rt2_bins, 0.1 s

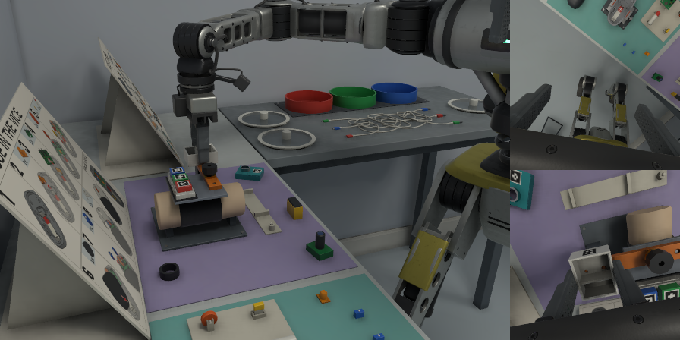R 405 -433 120, 0 0 -100, 40 92 0, 45. L 382 130 390, 0 0 -100, 0 -100 0, 110. Base. Camera 888 267 454, -61 -68 -41, -74 67 -1

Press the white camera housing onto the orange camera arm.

0 128 128 128 128 128 128 174 128 128 128 128 128 128 0 128 128 128
